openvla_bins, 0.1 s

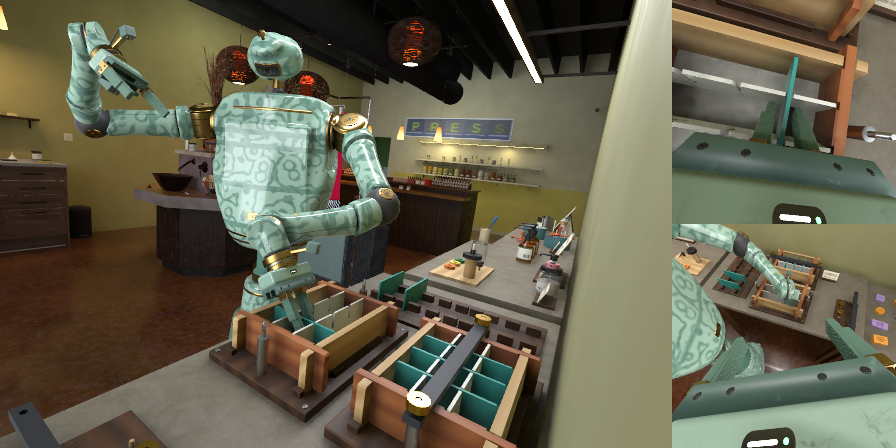R -428 -274 783, 69 72 -11, -13 -2 -99, 110. L -62 202 694, 39 90 -18, -59 9 -81, 24. Base. Camera 1245, 10 -98 -18

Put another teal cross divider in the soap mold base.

128 128 128 128 128 128 255 132 114 128 129 122 127 56 128 128 128
